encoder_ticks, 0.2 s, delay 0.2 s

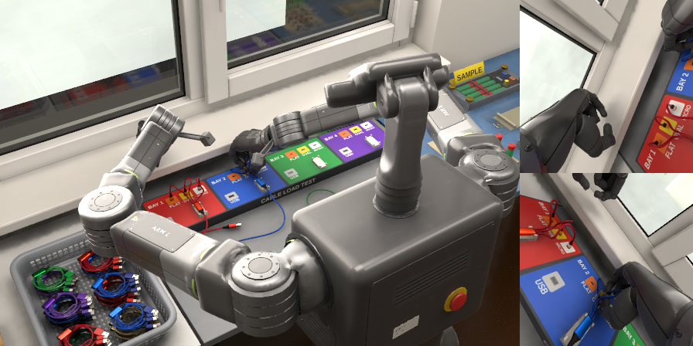R joints 89 28 -111 82 43 -37 60, 622 -87 39, 15 -2 -99, 91 41 13, 0, tips 18 36 106, 19 54 107, 7 43 73, -10 40 65, -22 39 59. L joints 85 25 -87 70 51 -53 23, 687 122 120, 20 23 -95, -87 49 -6, 5, tips 17 -32 106, 18 -61 108, 7 -43 74, -10 -40 66, -21 -39 59. Torso joints 243. Base. Camera -482 551 1160, 64 -39 -67, -52 -85 0
3065,2361,788,2983,2542,1628,2733,0,18,36,106,19,54,107,7,43,73,-10,40,65,-22,39,59,3015,2330,1059,2848,2625,1450,2304,5,17,-32,106,18,-61,108,7,-43,74,-10,-40,66,-21,-39,59,243,0,0,2048

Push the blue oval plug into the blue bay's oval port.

3056,2364,808,2994,2521,1592,2783,0,20,57,93,23,36,95,7,43,69,-10,40,60,-21,39,55,3015,2330,1059,2848,2625,1450,2304,5,18,-32,106,18,-61,108,7,-44,74,-10,-40,66,-21,-39,59,243,0,0,2048
